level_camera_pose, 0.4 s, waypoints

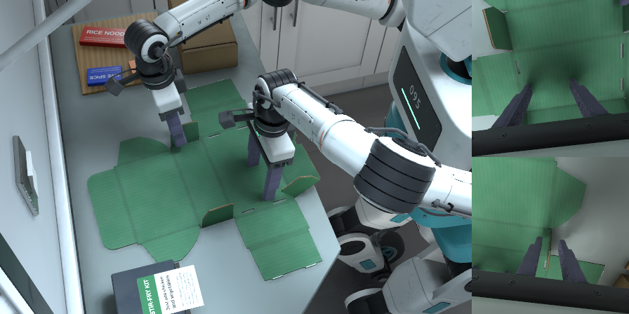R -123 970 773, 13 99 -1, -33 5 94, 34. L 52 995 677, -7 100 -3, -34 0 94, 77. Base. Camera 1931, 0 81 59, 100 0 0
R469743443513599499467505594034 L513749419493600497466500594077 B500500500

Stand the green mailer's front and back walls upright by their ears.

R469743443513599500466505594003 L513752419493600498467500595078
